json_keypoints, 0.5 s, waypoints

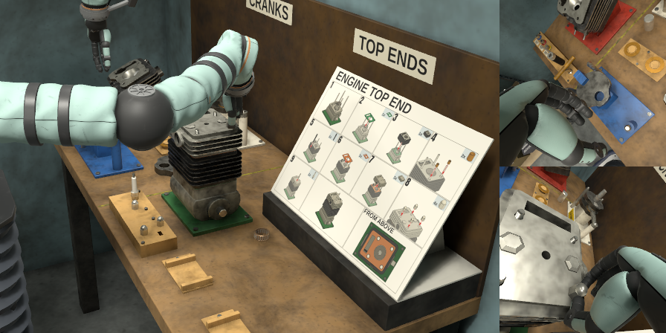R 620 -110 991, -1 -2 -100, 54 84 -2, 4, tips 14 27 89, 15 50 92, 5 37 62. L 454 228 1048, -1 -42 -91, 0 -91 42, 32, tips 13 -16 105, 20 -61 105, 5 -62 105. Base. Camera 95 -1165 1477, 42 79 -44, 89 -46 2
{"right": {"points": [621.4, -108.1, 1111.0, 614.0, -119.9, 991.3, 626.6, -100.0, 990.8], "thumb": [14.5, 27.0, 89.5], "index": [15.1, 49.9, 91.8], "middle": [5.4, 36.6, 61.7]}, "left": {"points": [455.8, 278.8, 1156.5, 454.4, 204.6, 1058.6, 454.5, 252.2, 1036.5], "thumb": [12.8, -16.4, 104.9], "index": [20.3, -61.2, 105.4], "middle": [5.1, -61.8, 105.3]}, "base": [0.0, 0.0, 0.000]}

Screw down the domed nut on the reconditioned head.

{"right": {"points": [620.7, -110.9, 1111.0, 609.4, -110.8, 991.1, 629.3, -112.7, 990.9], "thumb": [16.2, 37.4, 84.9], "index": [18.0, 37.1, 84.8], "middle": [5.5, 36.7, 56.0]}, "left": {"points": [456.4, 279.6, 1155.8, 455.6, 205.5, 1057.8, 455.7, 253.2, 1035.8], "thumb": [12.4, -16.1, 104.9], "index": [20.5, -61.4, 105.8], "middle": [5.0, -62.1, 105.2]}}
